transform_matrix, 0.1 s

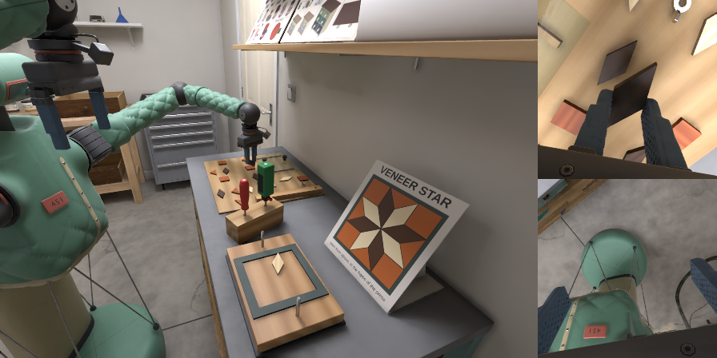R 430 -203 410, 0 0 -100, 0 -100 0, 110. L 681 407 97, -1 0 -100, -68 -73 0, 28. Camera 783 -668 553, -2 89 -45, 100 2 0
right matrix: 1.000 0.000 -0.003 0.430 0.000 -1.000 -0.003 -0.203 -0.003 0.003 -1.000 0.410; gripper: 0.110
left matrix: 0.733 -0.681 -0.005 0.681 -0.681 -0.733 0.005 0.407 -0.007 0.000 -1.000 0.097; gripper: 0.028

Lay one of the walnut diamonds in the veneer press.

right matrix: 1.000 0.000 -0.001 0.429 0.000 -1.000 -0.001 -0.203 -0.001 0.001 -1.000 0.410
left matrix: 0.750 -0.661 -0.001 0.716 -0.661 -0.750 -0.004 0.367 0.001 0.004 -1.000 0.101; gripper: 0.001
